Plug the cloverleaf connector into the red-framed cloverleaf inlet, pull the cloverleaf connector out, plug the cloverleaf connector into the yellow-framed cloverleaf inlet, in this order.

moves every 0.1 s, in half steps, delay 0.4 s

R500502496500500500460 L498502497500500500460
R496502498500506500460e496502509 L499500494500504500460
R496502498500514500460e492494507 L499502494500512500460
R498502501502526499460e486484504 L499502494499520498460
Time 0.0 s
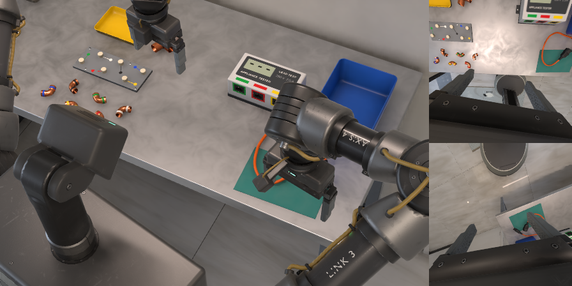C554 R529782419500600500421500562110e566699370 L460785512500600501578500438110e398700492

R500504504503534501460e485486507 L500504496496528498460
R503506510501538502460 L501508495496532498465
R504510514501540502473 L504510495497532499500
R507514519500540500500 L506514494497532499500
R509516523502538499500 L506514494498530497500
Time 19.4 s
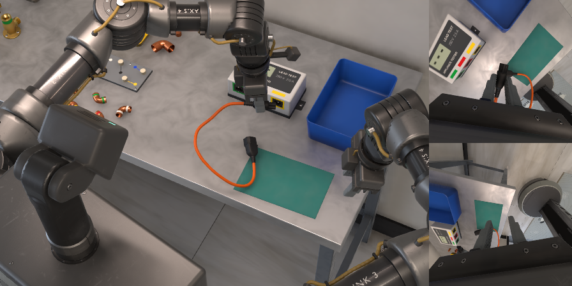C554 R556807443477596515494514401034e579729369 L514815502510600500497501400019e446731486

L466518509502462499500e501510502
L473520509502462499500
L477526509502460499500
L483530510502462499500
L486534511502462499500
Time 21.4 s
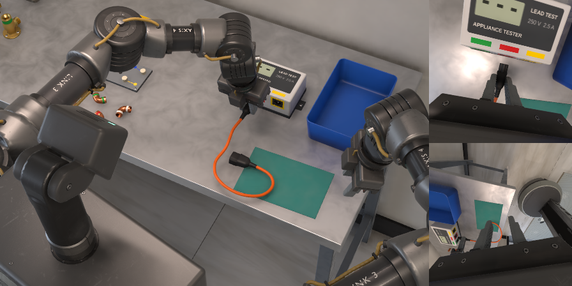C554 R556807443477596515494514401034e579729369 L508837518509598518588501453019e442750490

hold
L494502494498498501500
hold
hold
hold
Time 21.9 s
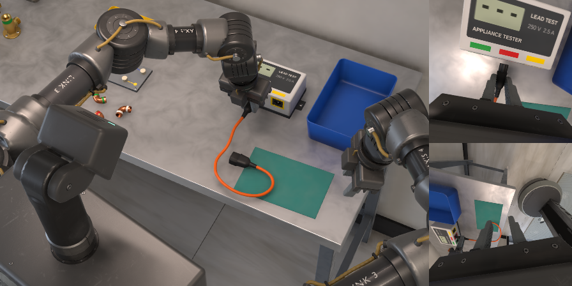C554 R556807443477596515494514401034e579729369 L508838519510598519588500453019e443751490

L493500492
hold
hold
hold
hold
hold
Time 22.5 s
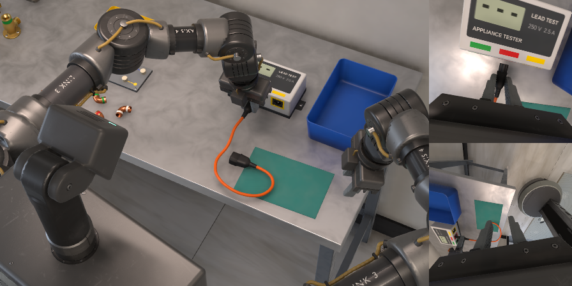C554 R556807443477596515494514401034e579729369 L508838519509598518589500454019e443751490

L498506497
L501510502
L499510503
L496508500
L496506498
L496504498
L495502499
L495502499
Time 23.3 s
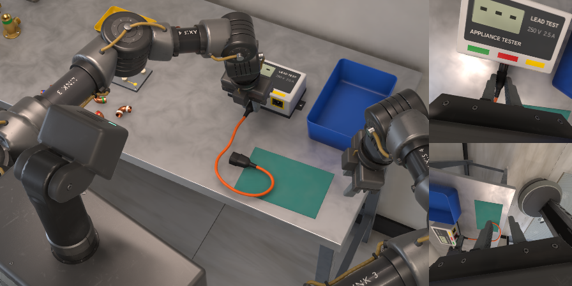C554 R556807443477596515494514401034e579729369 L510840520509598518589500454019e445752488

L493502497
hold
hold
L495502499
L496502505
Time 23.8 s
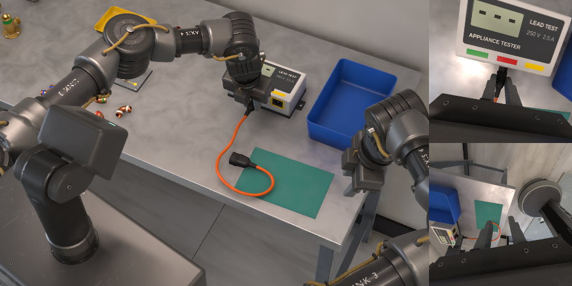C554 R556807443477596515494514401034e579729369 L510840521509598518589500454019e446752488

L499502510502498499500
L500502512504498500500
L499502510
L498502513505500497500
L499502514
L500502516505498497500
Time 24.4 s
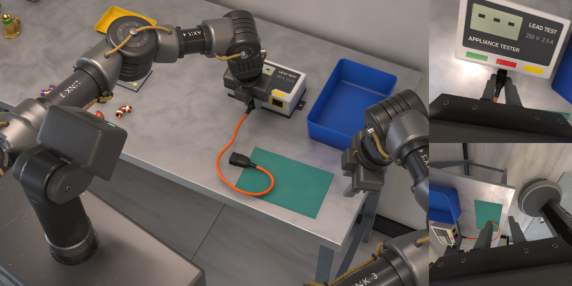C554 R556807443477596515494514401034e579729369 L511840523509598518589500454019e448753486

hold
hold
hold
hold
R498506501500506504500 L494502506503498498500
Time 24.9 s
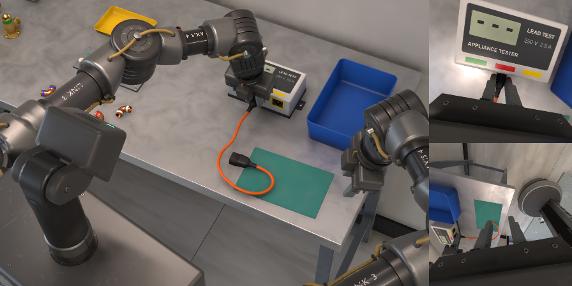C554 R556806442477596515494514401034e579729369 L512840524509598518589500454019e450753484

R497504502501512509500 L494502501
R496504505501518513500 L491502496502498499500
R495502508500522516500 L489502490500498500500
R491502508500524516500 L487502487498498501500
R487500510500522516500 L484502482
R486498511501522518500 L483504475
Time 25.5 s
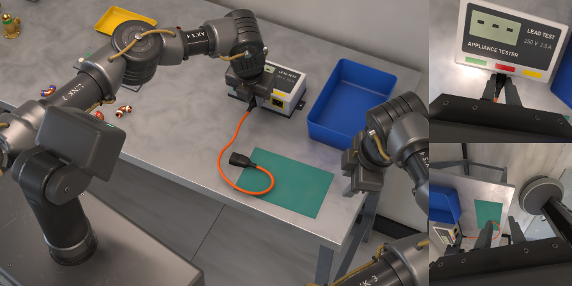C554 R555807443474595517488514402034e580731367 L512840524509598518589501454019e449753485

R484496512501522518500 L480502470
R481496511501522518500 L477502462497500502500
R479494512500522519500 L475502459497500502500
R479496515500522519500 L476502461
R479498520500520519500 L481500469498500501500
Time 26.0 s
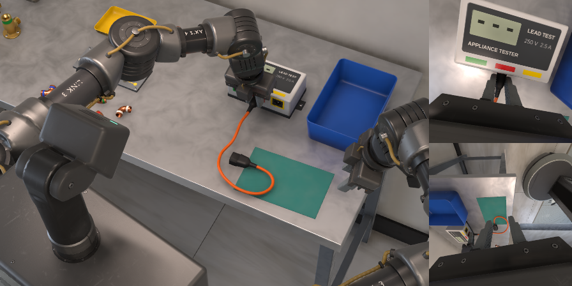C554 R554807447464591523466511406034e582737365 L512840524510598519589500454019e447752487

R481500526498520520500 L486498476500506500500
R480500529496520521500 L488490479501514497500
R477498528496520521500 L489484481502524496500
R473496525498520520500 L490480483504532495500
R473496525498520520500 L492478484504538495500
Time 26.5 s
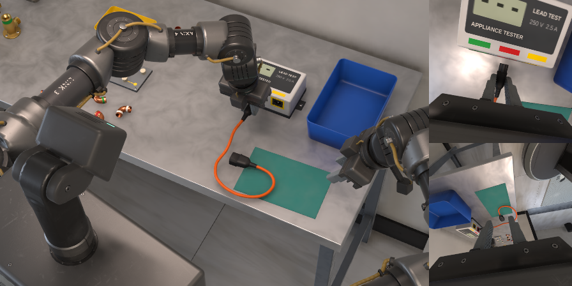C554 R549805452455584531448504415034e582743365 L508839517510598518589500454019e441752491

R474498527496518521500 L493476485506538494500
R476498531495518522500 L493474485506536494500
R475498532495518522500 L490474487506536494500
R473496533495518522500 L492472486506538494500e484482508
R469498530495518522500 L492470486508536493500e483480506
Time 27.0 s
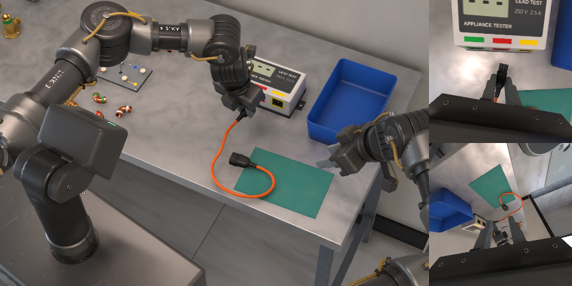C554 R544804460447576537434490425034e581749368 L506835514518597518574499432019e432748496

R470496532495518522500e476518542 L493468488510536494500
R472500531495516522500 L493470488510536494500
R472494535495516522500 L497464490510536494500
R469502530493514523500 L491470489510536494500
R467498531493514523500 L492468491512536493500
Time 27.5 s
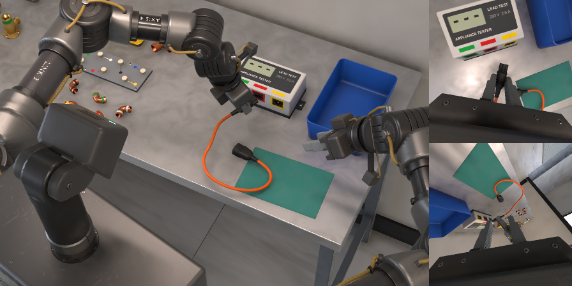C554 R538804469439567542427473437034e578756373 L505828511529594517548500412019e423742499

R469498530493514523500 L495470491512536493500
R469500530491514524500 L495470491515534493500
R470500532492514526500 L497472490515534493500
R469500530492514526500 L495474491515534493500
R468500529491512524500 L496474493516534492500
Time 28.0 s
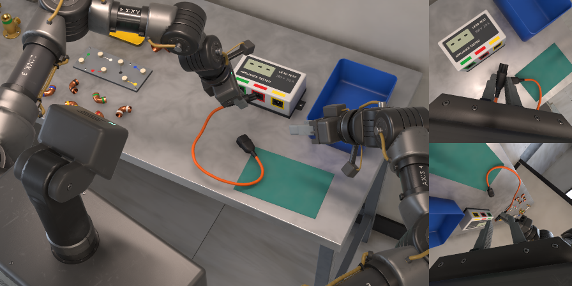C554 R532803478432557547427455449034e574761379 L504819510540590515518508402019e414738501

R467498527491512524500 L496476493516534492500
R466500525491510524500 L496480493517532494500
R468502524491510524500 L499482494519532493500
R470500523490510527500 L499484494519532493500
R471502522490510527500 L500490496516530492500e494506501
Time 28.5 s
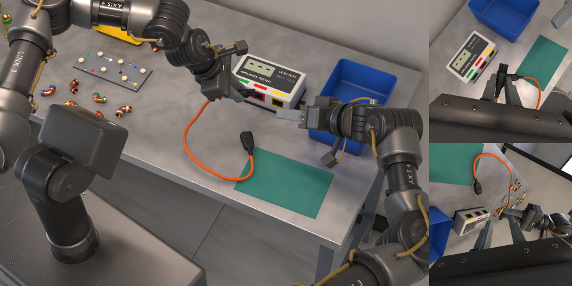C554 R526802487427546551432438460034e570767384 L503813508549586514492520402019e407735502

R468502521491508524500 L500492496515526493500e498506501
R466504521492506521500 L500494496513520494500e503508501
R467504520494506518500 L498498497510514497500
R467508515 L500500496506508499500
R472506512498500504500 L500500496
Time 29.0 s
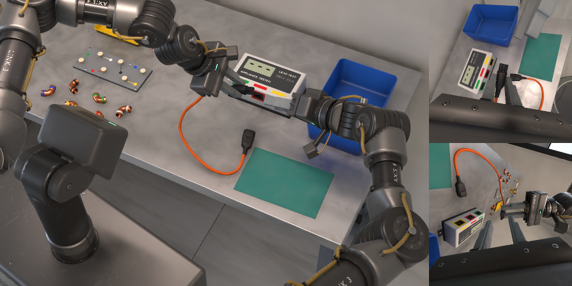C554 R518802495423533555447420473034e561775391 L503808508559580511465538414019e400734503

R480504505498500501500
L498500497500500500500
hold
hold
hold
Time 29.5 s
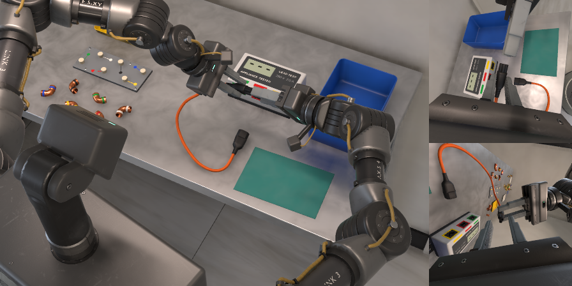C554 R512804501421527555455414478034e556777396 L503807508561578511459544420019e399735503

hold
hold
R495502491
hold
hold
R495500491
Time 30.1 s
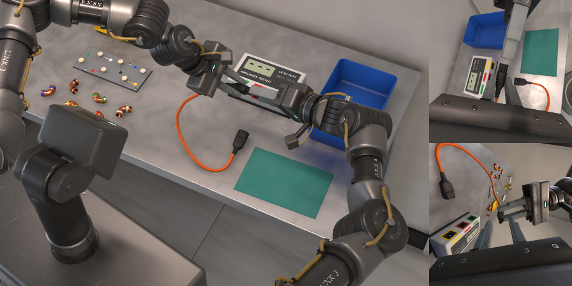C554 R511804501422527556454414478034e556777395 L503807508561578511459544420019e398735503

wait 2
R481504500500498500500
R472506508
R468506510
R474506504499498498500
R482504497
hold
R494502490
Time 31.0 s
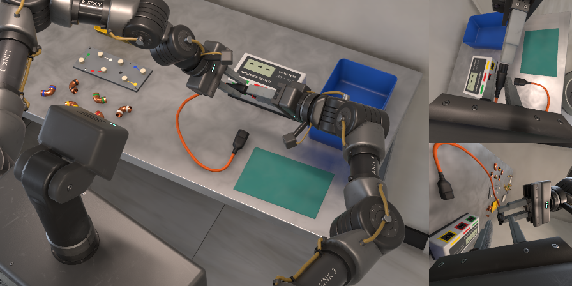C554 R509804503421527555454414477034e553776398 L503807508561578511459544420019e398735503

R494502490500500500466
hold
hold
hold
hold
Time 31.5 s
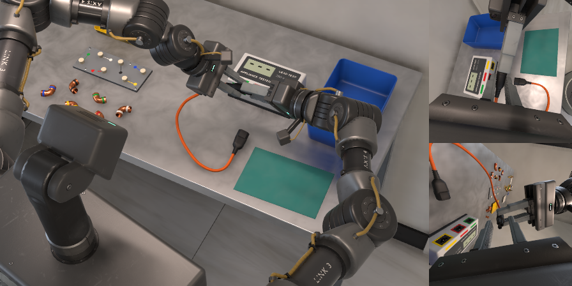C554 R507805505421528555454414477034e552776399 L503807508561578511459544420019e398735503

hold
hold
hold
L498502497500500500517
hold
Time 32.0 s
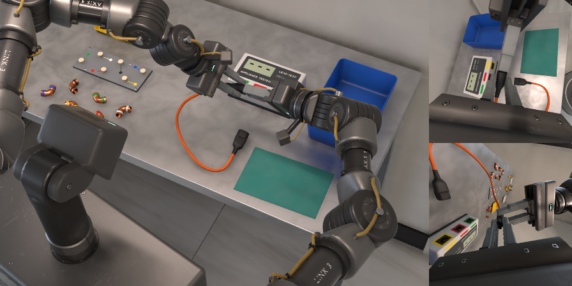C554 R507805505421528555454414477011e552776399 L503807508561578511459544420019e398735503

hold
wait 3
R495500491519494489500
R495500491552482466500 L500500496499500498500
R495500491576472447500
R496500493586470441500 L500500496499502498500
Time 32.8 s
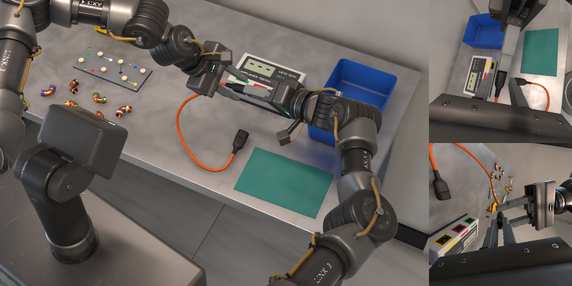C554 R507805505421528555453414477011e552776399 L503808508561578511459543420036e398735503

R499500494588470440500 L498500497498502497500
R498502492588470440500
R497500495587470438500 L500502496
R497500495588470440500 L500502496499502498500
R499500494588470440500 L500502496498502497500
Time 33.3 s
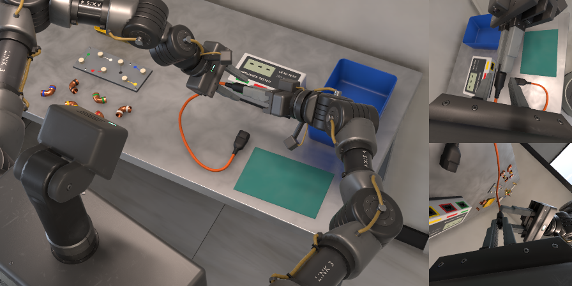C554 R507805505421528555439460432011e555773398 L504807508562578510459543420036e397736504

R499500494588470440500e487476517
R497498495588470440500 L500502496499502498500
R499498494587470438500 L501500497498502497500
R497500495588470440500
R497500495589470439500 L498500497501500497500
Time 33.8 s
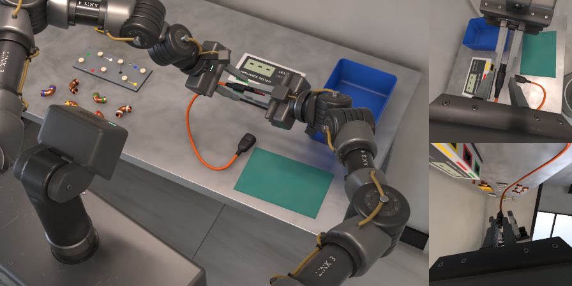C554 R507805505421528555464551422011e558767397 L504808508564576508459543420036e396737504

R497500495588470440500 L498502497501500497500
R497498495589470439500 L500502496498502497500
R497500495569476451500
R498500497537488476500
R498498497512496493500
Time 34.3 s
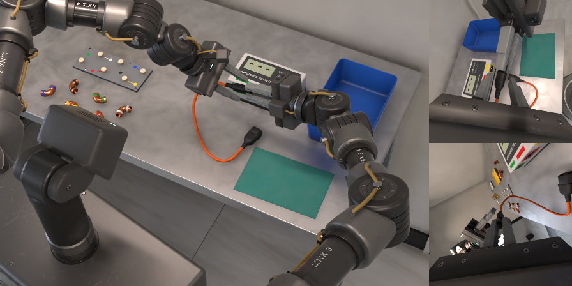C554 R507805504421528555521596482011e558760399 L504808508566575507459543420036e395738504

hold
hold
L498500497
hold
R497500495
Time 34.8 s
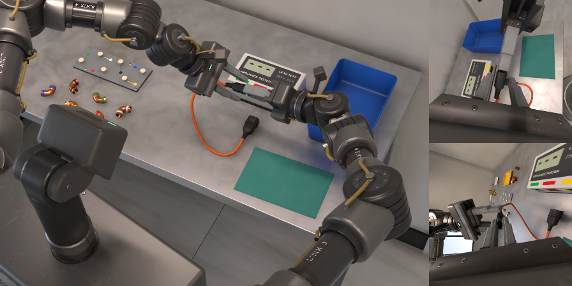C554 R507805505421528555546586523011e557759400 L504808508567574505459543420036e394739504

hold
hold
hold
hold
hold
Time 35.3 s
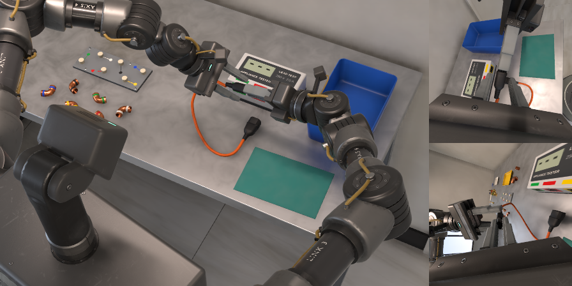C554 R507805505421528555546586523011e557759400 L504808508567574505459543420036e394739504

L501500497
L501500497500500500464
L501500497
hold
hold
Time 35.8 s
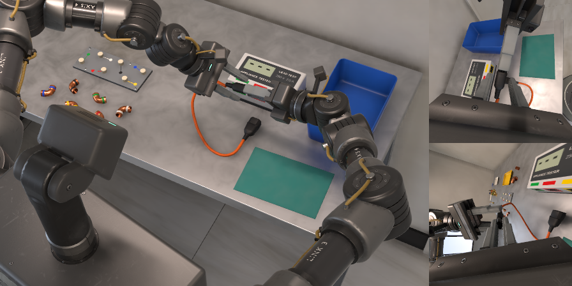C554 R507805505421528555546586523011e557759400 L504808508567574505459543420036e394739504

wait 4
L500500496
hold
hold
R497500495500500500525
L500500496
hold
R497498495
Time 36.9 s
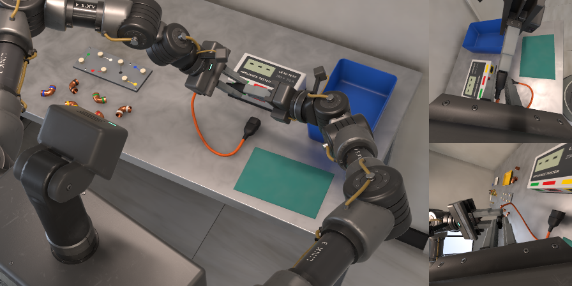C554 R507805505421528555546586523011e557759400 L504808508567574505459543420019e394739504

hold
hold
R508496486
R526490473
R542480454 L501500495498496501500
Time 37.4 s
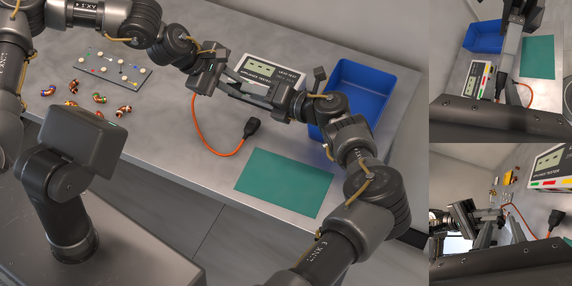C554 R507805505421528555546586523036e557759400 L504808508567574505459543419019e395739504

R550472432 L506500491493488504500
R546468421 L511502487488478507500
R534468417e541472452 L514506485485472509500
R518476429 L515508482483468510500
R505480443 L512510481480466510500
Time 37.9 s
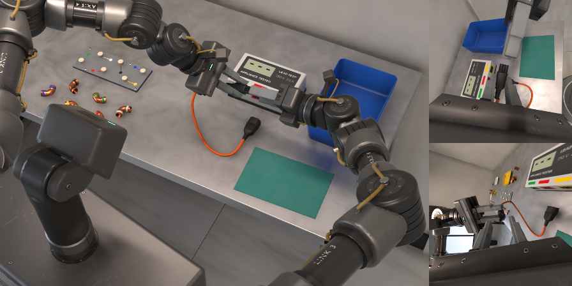C554 R514801497421528555546586522036e565754392 L505808507566575505461540417019e396738504

R499490463 L511514479480464510500e567496490
R498494480 L511516479483464510500e570498488
L511516479485464509500
L511520479485464509500
L509522480485464509500
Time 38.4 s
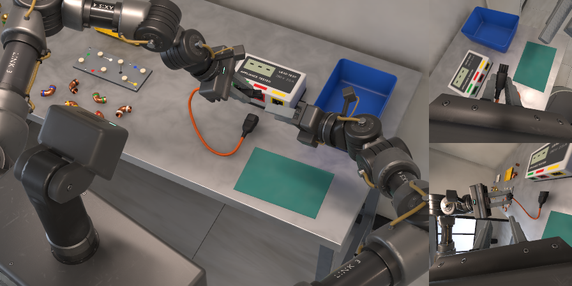C554 R519795481422528555546586523036e575745380 L508810504557581510484523404019e406737503

L508522481485462509500
L508524481486462508500
L507526484488462507500
L508526486488462507500
L508528490490460506500
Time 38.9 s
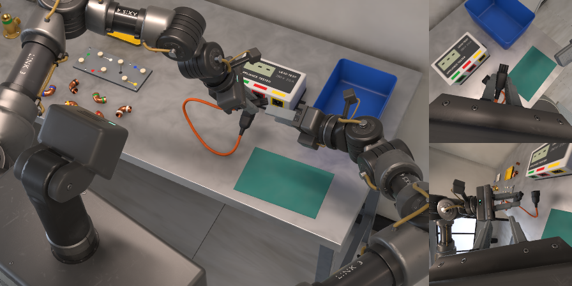C554 R519795481421528555546586523036e575745379 L511815499546588515514509401019e419737500

L508530493490462506500e557520478
L505530497491462505500
L507530503491460505500
L507534508494460506500
L506536513494460506500
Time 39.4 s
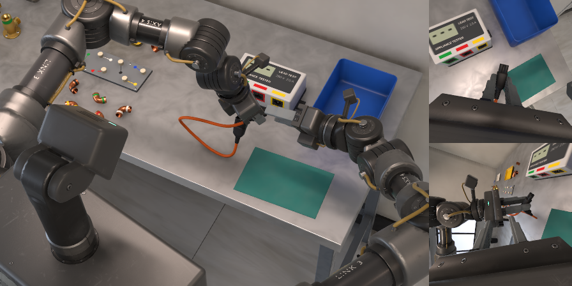C554 R519795481421528555546586523036e575745379 L514821497535592519546501411019e430741496

L506534517496460505500
L508532521496462505500
L508530525496462505500
L510528532498468504500
L509528534499478503500
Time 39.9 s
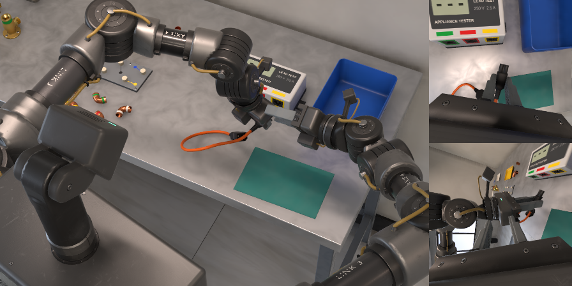C554 R519795481421528555546586523036e575745379 L516830501523595523574499433019e441746491

L507526535501488502500
L504522530
L501514518
L497506507
hold
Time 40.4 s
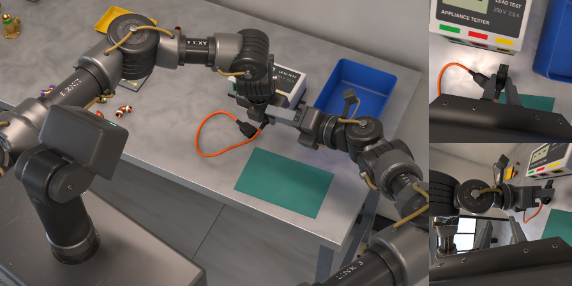C554 R519795481421528555546586523036e575745379 L520837510513596525588500453019e450752485

hold
hold
L496506498498498501500
L497508502498496501500
L498508501
L497506499
